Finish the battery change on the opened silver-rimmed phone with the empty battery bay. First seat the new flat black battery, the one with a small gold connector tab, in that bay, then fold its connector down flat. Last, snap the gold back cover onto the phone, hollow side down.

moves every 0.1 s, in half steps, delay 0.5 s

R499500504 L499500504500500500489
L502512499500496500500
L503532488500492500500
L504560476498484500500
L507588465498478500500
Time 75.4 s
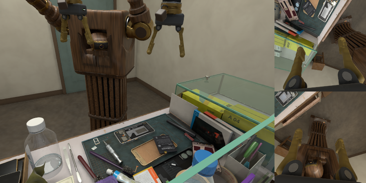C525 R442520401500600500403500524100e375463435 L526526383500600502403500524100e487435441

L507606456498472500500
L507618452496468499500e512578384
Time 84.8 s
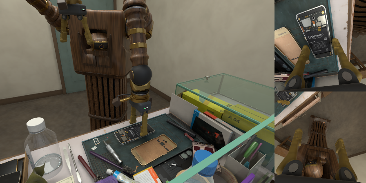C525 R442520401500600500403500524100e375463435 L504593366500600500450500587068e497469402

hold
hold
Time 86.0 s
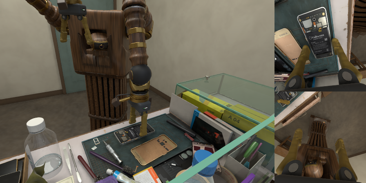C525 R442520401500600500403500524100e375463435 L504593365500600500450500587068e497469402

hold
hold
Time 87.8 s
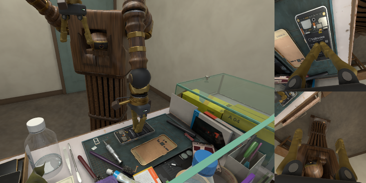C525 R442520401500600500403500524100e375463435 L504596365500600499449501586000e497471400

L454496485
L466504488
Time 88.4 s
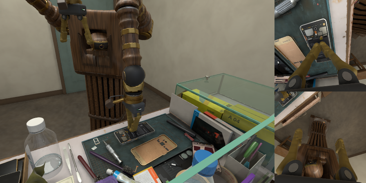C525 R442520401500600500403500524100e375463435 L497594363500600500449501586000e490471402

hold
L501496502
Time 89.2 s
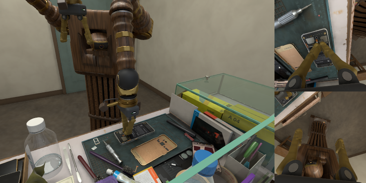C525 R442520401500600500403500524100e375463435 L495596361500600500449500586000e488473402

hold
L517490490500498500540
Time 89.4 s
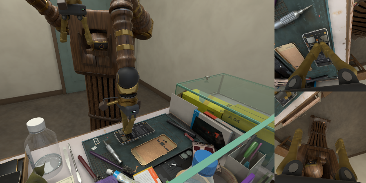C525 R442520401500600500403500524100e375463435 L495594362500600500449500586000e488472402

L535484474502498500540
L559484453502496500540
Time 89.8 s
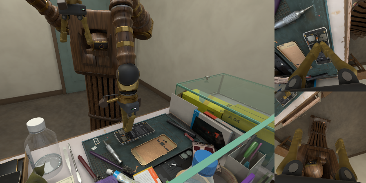C525 R442520401500600500403500524100e375463435 L495592362500600500449500586000e488470403

L587496431500494500524e544572461
L576498440500494500500e539572466
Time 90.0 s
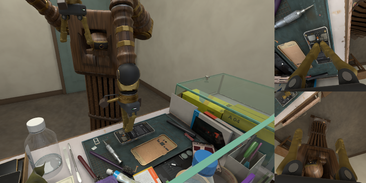C525 R442520401500600500403500524100e375463435 L496591361500600500449500586008e488470403

L561498453e533564473
L539498475498496500500e519552480
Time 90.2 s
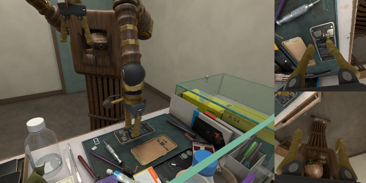C525 R442520401500600500403500524100e375463435 L502590355500600501448500585056e493472401

Le506542485
hold
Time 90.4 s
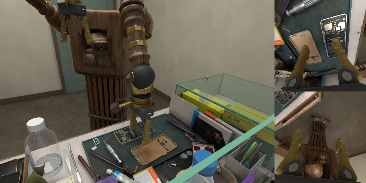C525 R442520401500600500403500524100e375463435 L509590349500600501446499584080e497475399

hold
hold
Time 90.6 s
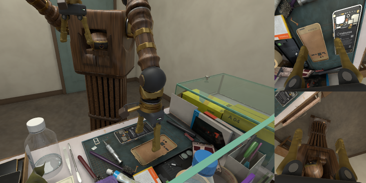C525 R442520401500600500403500524100e375463435 L515590344500600501445499584080e500478397

hold
L499512504
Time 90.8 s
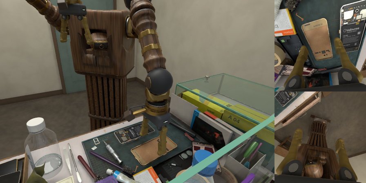C525 R442520401500600500403500524100e375463435 L517590343500600501445499583080e501479396

L499524506498500501500
L499532506
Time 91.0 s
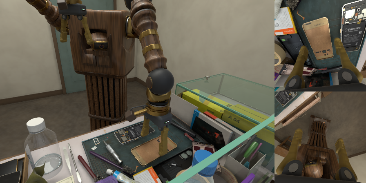C525 R442520401500600500403500524100e375463435 L517590342500600501444499583080e502479396

L501530506
L501526504
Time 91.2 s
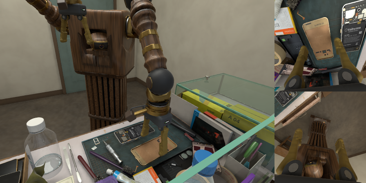C525 R442520401500600500403500524100e375463435 L517590342500600501444500583080e502479396

L501522504
L501516504
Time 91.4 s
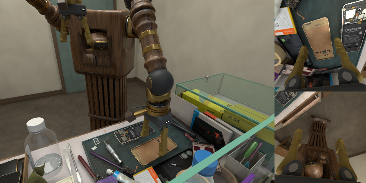C525 R442520401500600500403500524100e375463435 L517592343500600500444500583080e502480396

hold
L501504504
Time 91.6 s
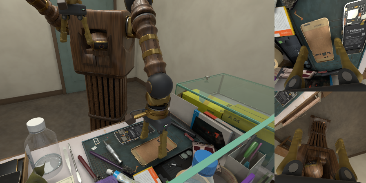C525 R442520401500600500403500524100e375463435 L517594343500600500445500583080e502481396

L501504504500500500500
hold
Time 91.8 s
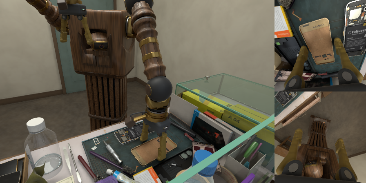C525 R442520401500600500403500524100e375463435 L517597343499600500445500583080e503484395

hold
L501504504500500500490
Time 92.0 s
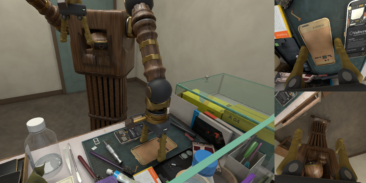C525 R442520401500600500403500524100e375463435 L517597343500600500445500583080e503484395

hold
hold
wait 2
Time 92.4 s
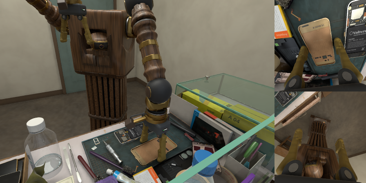C525 R442520401500600500403500524100e375463435 L517597343500600500445500583080e503484395

hold
R511506498490494498497 L501482504500496500500
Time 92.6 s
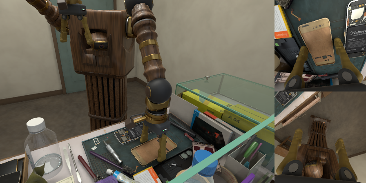C525 R442520401500600500403500524100e375463435 L517597343500600500445500583074e502484395

R520514493479490495500 L501456504500490500500
R532524485464482489500 L498432508500482500500
R540530481454476487500 L495420513500474502500
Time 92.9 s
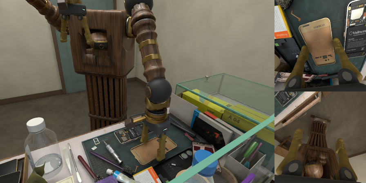C525 R442520401500600500403500524100e375463435 L517597343500600500445500583073e502484395

R547536476446472485500 L491426520500456502500
R552538474442470484500 L488434524500440500500e455482514
R555536476441470481500 L485438529500428500500e445488515
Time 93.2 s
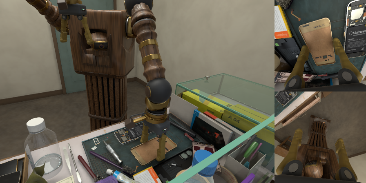C525 R442521401500600499403500523098e375463435 L517597343500600500444500583073e502484395

R555536478441468481500 L480438532500424500500
R557536479441468481500 L480438532500422500500
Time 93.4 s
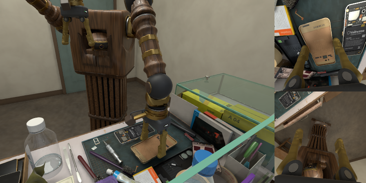C525 R445522399502600490402504519097e374463435 L517592343500600500441500581073e502480396

R557536479441468481500 L481438535500422500500
R558536481443468482500e499568461 L481440535500420500500
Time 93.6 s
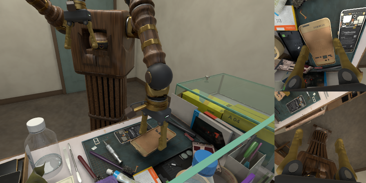C525 R449526396509596473401511508097e374462436 L516584344499600499430500571073e499473399

R556536483443468482500e497590454 L479440534500420500500
R556536483441468481500 L479440534502420500500
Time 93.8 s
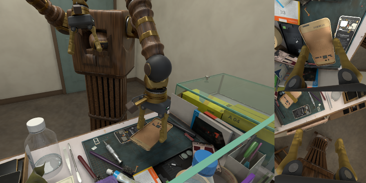C525 R454530394516589458401517497097e374463435 L514579347500600499417500555073e494469402

R558536481441468481500 L479440534502422500500e462494522
R558536483441468481500 L479438534500422500500e482482522
